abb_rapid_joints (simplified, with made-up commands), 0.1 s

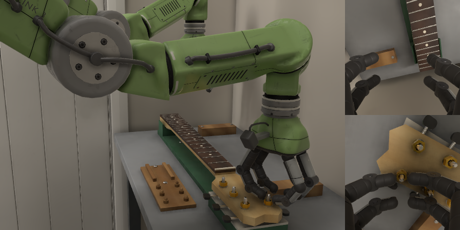R joints -11 -17 60 53 140 118 31, 472 -120 913, 0 0 -100, -51 86 0, 13, tips 18 -15 130, 18 14 130, -18 14 131, -18 -14 131. L joints 28 3 46 65 118 150 75, 482 412 1014, 0 0 -100, -97 26 0, 66, tips 19 41 146, 18 -41 146, -18 -41 146, -18 41 146. Torso joints 844. Base. Camera 159 -706 1222, 22 94 -24, 97 -23 0
T_ROB_R: MoveAbsJ [-11.1,-17.3,60.2,53.0,140.2,117.9,30.9], v10, fine, tool0;
T_ROB_R: g_MoveTo 13.0;
T_ROB_R: Set_thumb [18.2,-14.9,130.4];
T_ROB_R: Set_index [18.4,14.1,130.2];
T_ROB_R: Set_middle [-18.4,14.4,130.5];
T_ROB_R: Set_ring [-18.4,-14.4,130.5];
T_ROB_L: MoveAbsJ [28.1,3.0,45.7,64.9,118.4,149.7,75.3], v10, fine, tool0;
T_ROB_L: g_MoveTo 65.8;
T_ROB_L: Set_thumb [18.6,40.8,146.0];
T_ROB_L: Set_index [18.4,-41.0,146.5];
T_ROB_L: Set_middle [-18.4,-41.2,146.3];
T_ROB_L: Set_ring [-18.4,40.9,146.3];
Set_torso [843.5];
Set_base [0.0,0.0,0.0];

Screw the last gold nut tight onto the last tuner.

T_ROB_R: g_MoveTo 11.6;
T_ROB_R: Set_thumb [18.1,-12.3,130.4];
T_ROB_R: Set_index [18.4,12.3,130.2];
T_ROB_R: Set_middle [-18.4,12.0,130.6];
T_ROB_R: Set_ring [-18.4,-12.0,130.6];
T_ROB_L: g_MoveTo 66.5;
T_ROB_L: Set_thumb [18.6,40.9,146.1];
T_ROB_L: Set_index [18.4,-41.8,146.5];
T_ROB_L: Set_middle [-18.4,-42.0,146.3];
T_ROB_L: Set_ring [-18.4,41.8,146.3];
Set_base [0.2,0.1,0.0];
